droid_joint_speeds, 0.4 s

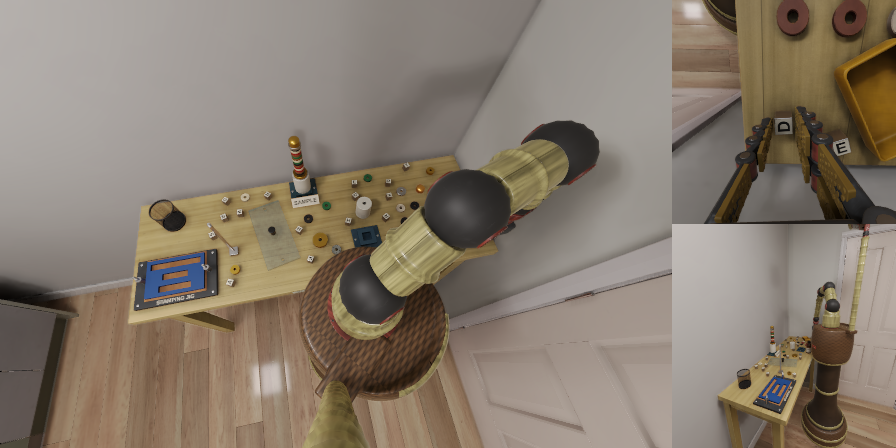R joints 110 39 47 69 1 25 17, -163 -550 42, 1 1 -100, 80 -60 0, 28. Torso joints 545. Camera 5 133 1069, 27 -34 -90, -79 -62 0

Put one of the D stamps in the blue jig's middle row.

[0.00, 0.00, 0.00, 0.00, 0.00, 0.00, 0.00, 0.90, 0.000]
